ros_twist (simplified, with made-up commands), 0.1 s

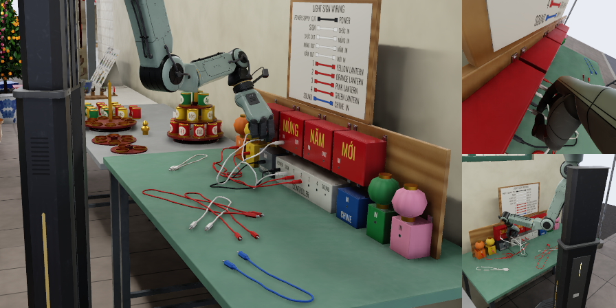R 444 330 127, 13 24 -96, 38 -91 -18, 0, tips 21 43 128, 25 65 131, 8 54 75, -14 52 67. Base. Camera 313 -1598 546, 1 97 -23, 100 -1 2

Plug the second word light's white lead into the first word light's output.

twist: {linear: {x: -0.032, y: -0.015, z: -0.001}, angular: {x: 0.00, y: 0.00, z: 0.00}}
gripper: {position: 0.000}
thumb: {thumb_x: 0.000, thumb_y: 0.000, thumb_z: 0.000}
index: {index_x: 0.000, index_y: 0.000, index_z: 0.000}
middle: {middle_x: 0.000, middle_y: 0.000, middle_z: 0.000}
ring: {ring_x: 0.000, ring_y: 0.000, ring_z: 0.000}
cmd_vel: {linear: {x: 0.000, y: 0.000}, angular: {z: 0.00}}
